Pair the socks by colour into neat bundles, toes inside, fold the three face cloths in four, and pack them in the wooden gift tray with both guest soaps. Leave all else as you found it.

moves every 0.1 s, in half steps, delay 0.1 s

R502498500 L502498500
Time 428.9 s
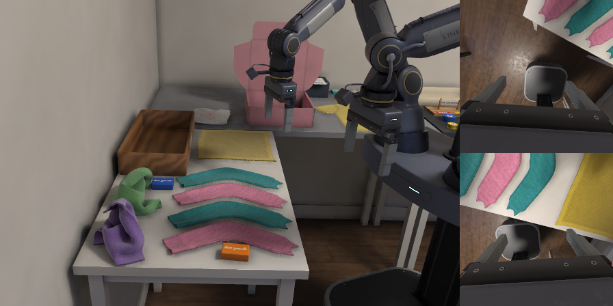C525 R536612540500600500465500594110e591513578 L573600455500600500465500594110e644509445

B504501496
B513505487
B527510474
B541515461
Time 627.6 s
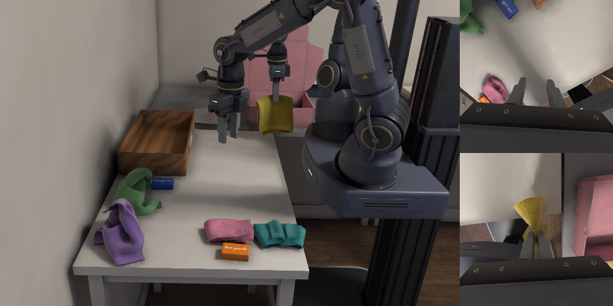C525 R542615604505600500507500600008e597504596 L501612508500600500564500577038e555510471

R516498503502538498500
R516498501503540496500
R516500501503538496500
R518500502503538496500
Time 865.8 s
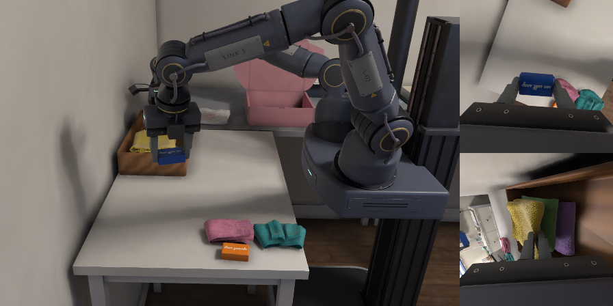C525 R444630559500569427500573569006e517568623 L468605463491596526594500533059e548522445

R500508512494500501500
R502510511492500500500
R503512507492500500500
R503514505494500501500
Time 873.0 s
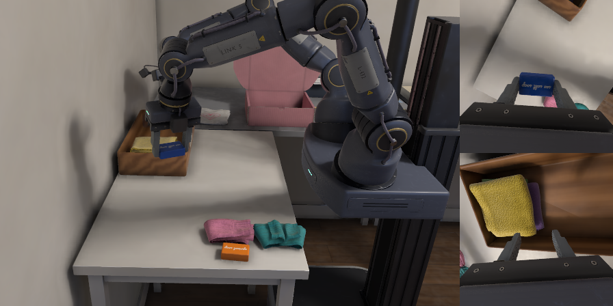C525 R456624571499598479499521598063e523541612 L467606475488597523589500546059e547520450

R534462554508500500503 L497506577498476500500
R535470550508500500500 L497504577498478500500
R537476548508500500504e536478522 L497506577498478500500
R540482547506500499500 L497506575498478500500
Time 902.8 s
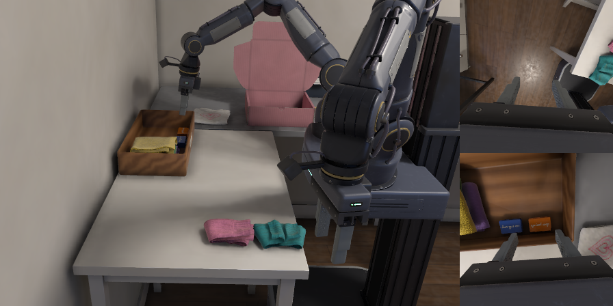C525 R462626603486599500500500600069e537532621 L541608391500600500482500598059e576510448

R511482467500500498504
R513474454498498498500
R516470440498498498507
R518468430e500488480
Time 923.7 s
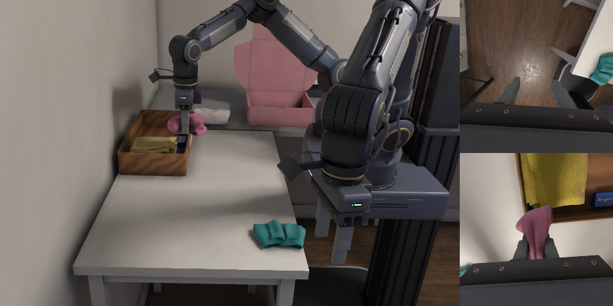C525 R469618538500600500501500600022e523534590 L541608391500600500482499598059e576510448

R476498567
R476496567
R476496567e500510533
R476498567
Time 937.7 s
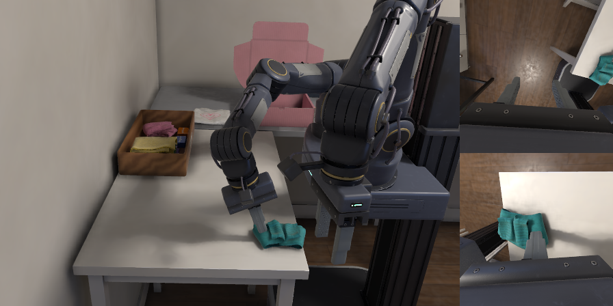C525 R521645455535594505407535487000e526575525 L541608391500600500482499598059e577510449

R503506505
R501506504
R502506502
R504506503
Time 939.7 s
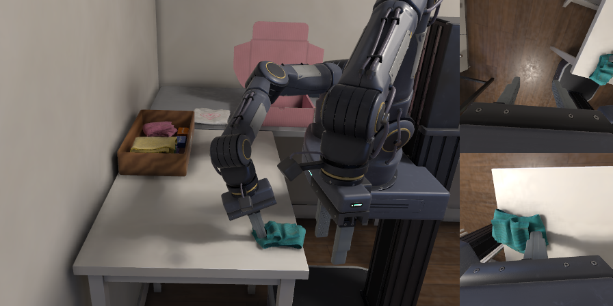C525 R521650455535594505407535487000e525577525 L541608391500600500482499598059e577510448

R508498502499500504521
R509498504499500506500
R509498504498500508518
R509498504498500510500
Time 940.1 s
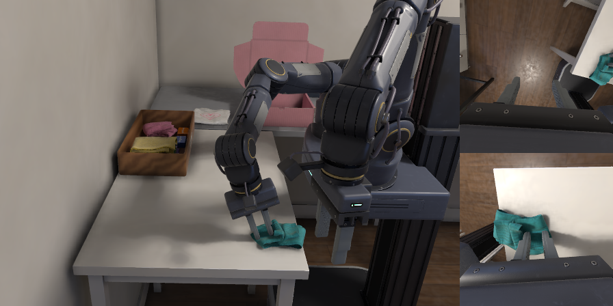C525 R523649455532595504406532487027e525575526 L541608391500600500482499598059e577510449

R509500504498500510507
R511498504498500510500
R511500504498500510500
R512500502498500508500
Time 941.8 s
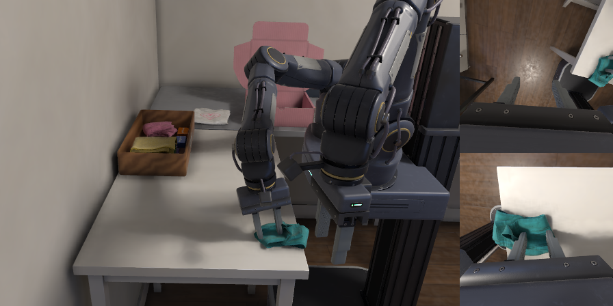C525 R526649456521598502403521486035e525568529 L541608391500600500482499598059e577510448

R498496502505502476500
R496496501504500478514
R498496502502500490500
R500496500500500502514
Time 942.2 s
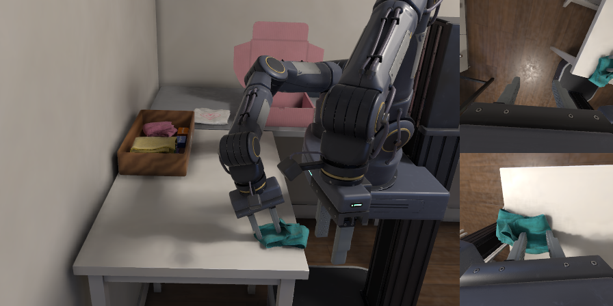C525 R525649456535593505407536487042e525575526 L541608391500600500482499598059e577510448

R502496502498500508500
R502498502498500510507
R502498502498500510500
R500498502498500510507
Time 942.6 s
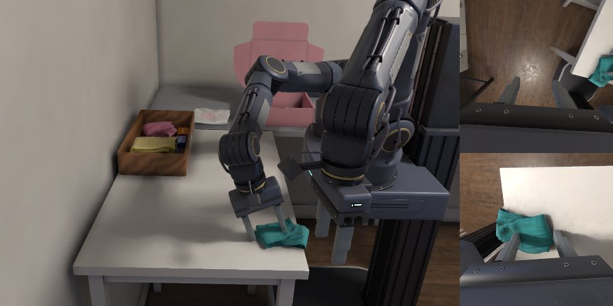C525 R525648456532595505406533487063e525573527 L541608391500600500482499598059e577510449

R500498502498500510500
R502500500500500510500
R502500500500500508500
R500498500499500506500
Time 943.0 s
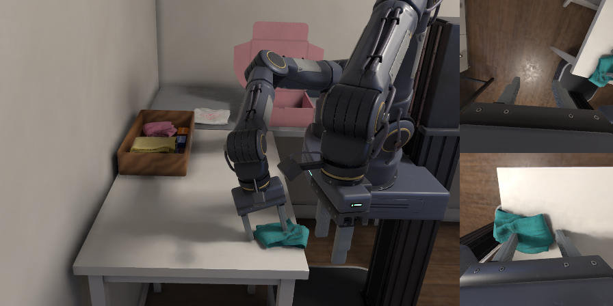C525 R525648456527596504405527487070e525570527 L541608391500600500482499598059e577510449

R500498502499500504500
hold
hold
hold
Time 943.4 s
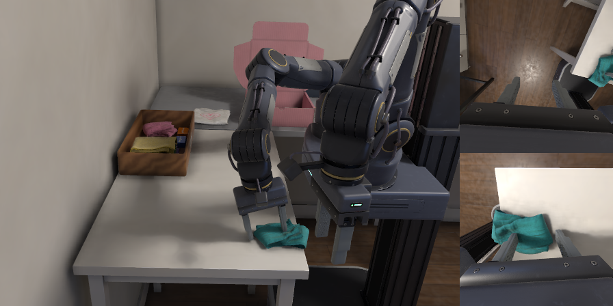C525 R525648456523597504404523487070e525569527 L541608391500600500482499598059e577510449

R502494502500502502500
R502488502500502502503
R502476502499504504500
R504468503499508506507
R503462505500516510500
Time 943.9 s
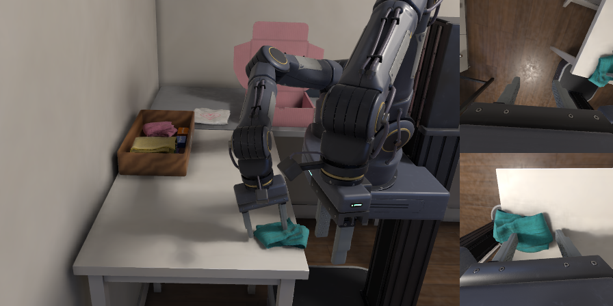C525 R525646456521598504403522488070e525567528 L541608391500600500482499598059e577510449

R503462505502524511512
R505470505502530511500
R507478505502536511504e505474507
R509486506502538509500e507476504
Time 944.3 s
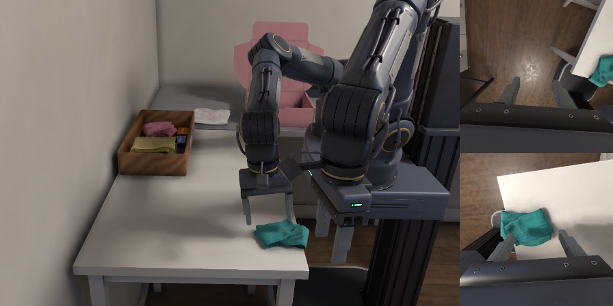C525 R525639456515599501401515504082e527559530 L541608391500600500482499598059e577510448

R511488504503538507504e510478500
R509490504503538507500e513478498
R509492504505538505503e513484498
R509494506503538505500e511484496
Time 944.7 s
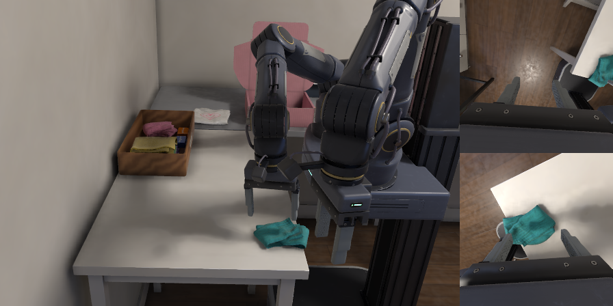C525 R527637457509600500405509531090e529554531 L541608391500600500482499598059e577510448

R511494506503538505503e513482498
R511496506501540504500e511484498
R512496502501540504503
R509498504501540504500
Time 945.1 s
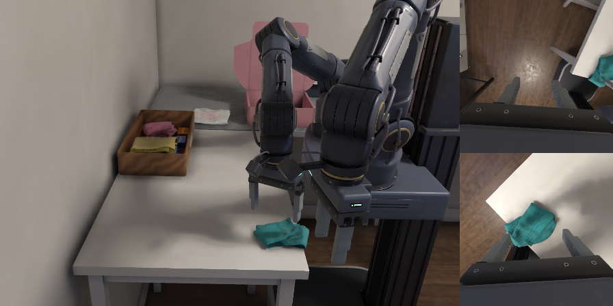C525 R529636458506600500417505556096e531550531 L541608391500600500482499598059e577510448

R509498504501538504503
R509500504501540504500
R509502504500538502503
R509502504500538502500
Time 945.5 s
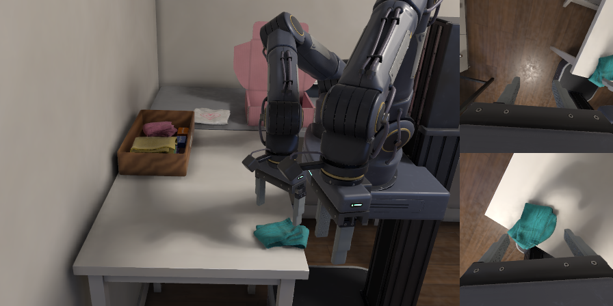C525 R530636458503600500437502577102e534547530 L541608391500600500482499598059e577510448

R509502504499540504500
R510502502501540504500
R509502504502540502503
R507504504500538502500
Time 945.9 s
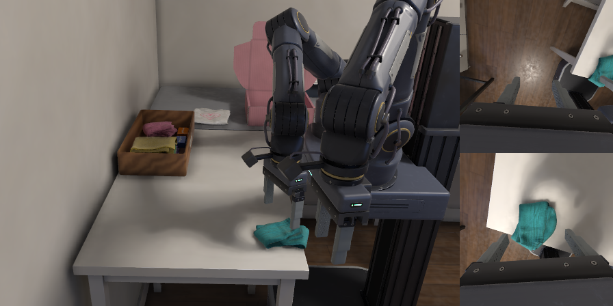C525 R532637458501600500461501592105e537544529 L541608391500600500482499598059e577510448

R507508504500538502500
R507518504500536500500e504506493
R508530502500534500500
R505540503500522500500
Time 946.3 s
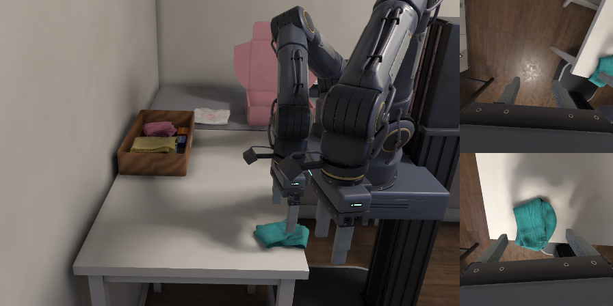C525 R533639459500600500488500599108e539543528 L541608391500600500482499598059e577510448

R505544503500512500500
R502542502498506500500
R502536502
R502524502
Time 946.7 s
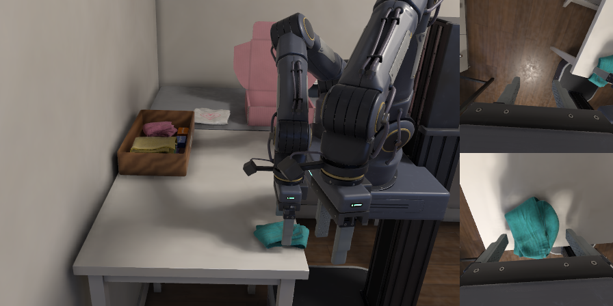C525 R534648459500600500500500600108e539547525 L541608391500600500482499598059e577510449

R502514500
R502506500
hold
hold
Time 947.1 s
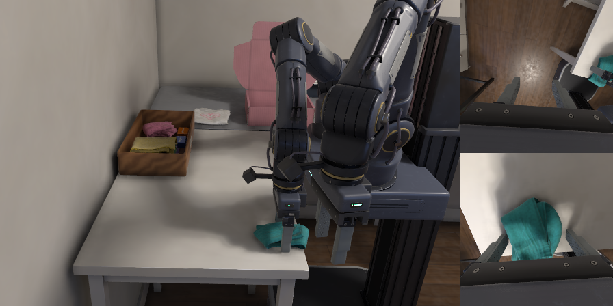C525 R534652459500600499500501600108e539549524 L541608391500600500482499598059e577510449

R502498502500500500497
hold
R500498500500500500489
hold
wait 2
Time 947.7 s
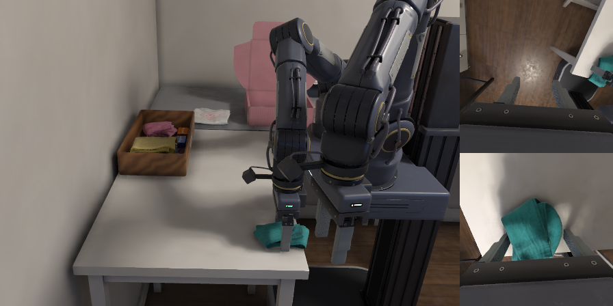C525 R534652458500600500500500600097e539549524 L541608391500600500482499598059e577510449

R502498500500500502493
hold
hold
hold
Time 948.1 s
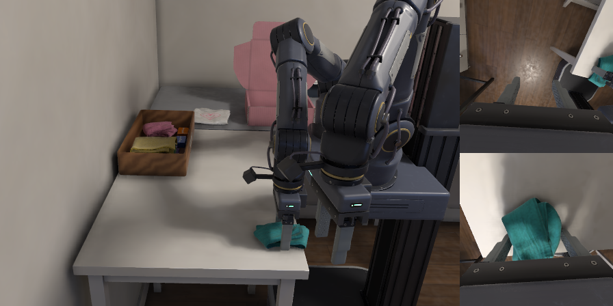C525 R534652458500600499500501600090e539549523 L541608391500600500482499598059e577510449

R500498500500500500492
hold
R502498500500500500492
R502500500
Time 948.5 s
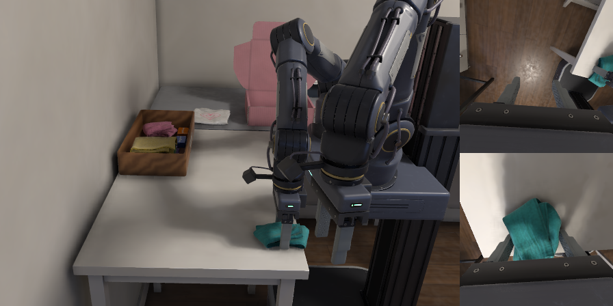C525 R533652458500600500500500600082e539549523 L541608391500600500482499598059e577510449

hold
R502498500
R502498500500500500492
hold
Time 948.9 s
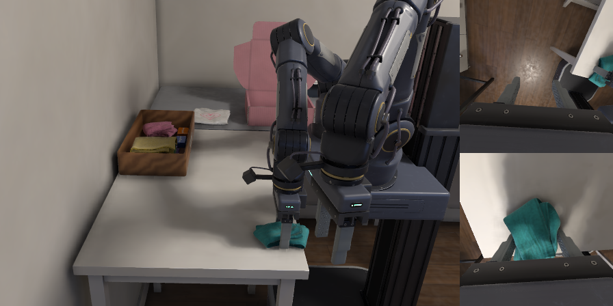C525 R533652458500600500500500600074e539550523 L541608391500600500482499598059e577510449

R502498500500500500493
R502498500
R502498500500500500492
hold
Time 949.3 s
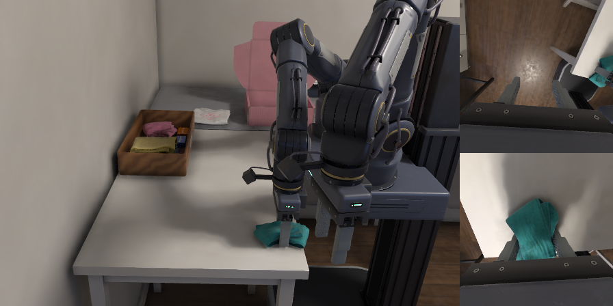C525 R533652458500600500500500600059e539550523 L541608391500600500482499598059e577510449

R500498498
hold
R502500500500500500493
hold
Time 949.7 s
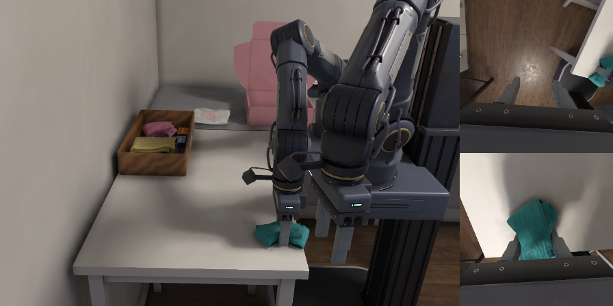C525 R533652457500600500500500600051e539550523 L541608391500600500482499598059e577510449

R502498500500500500492
hold
hold
hold
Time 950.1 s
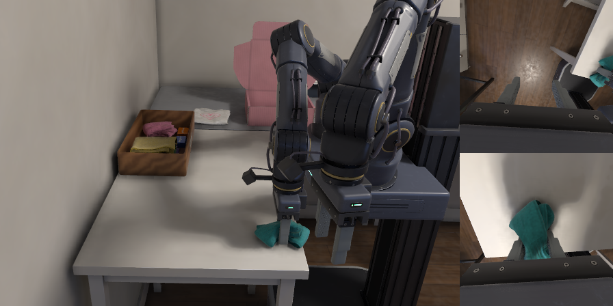C525 R533652457500600500500500600036e539550523 L541608391500600500482499598059e577510449

R502498500500500500493
R500498500
R500500500500500500496
hold
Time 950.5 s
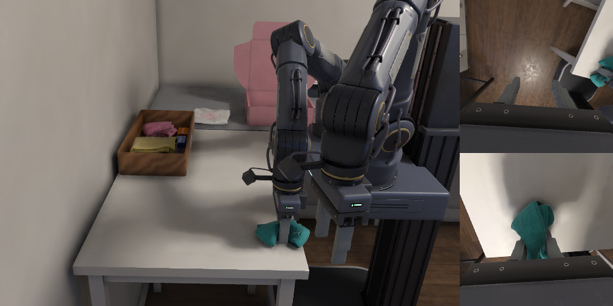C525 R533652457500600500500500600026e539550522 L541608391500600500482499598059e577510449

hold
R502498500
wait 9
R502496502500500502496
R500492502
R497484504
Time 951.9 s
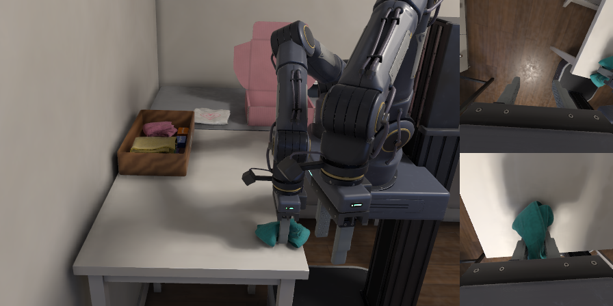C525 R533652456500600500500500600026e540550522 L541608391500600500482499598059e577510449

R495476503
R493468505
R489462506
R481456513
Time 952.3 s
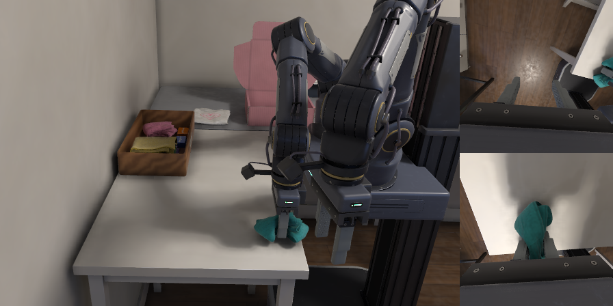C525 R532647457499600500500500600022e540548524 L541608391500600500482499598059e577510449

R476452520
R472452527
R469454533e483478535
R466456536e480480539
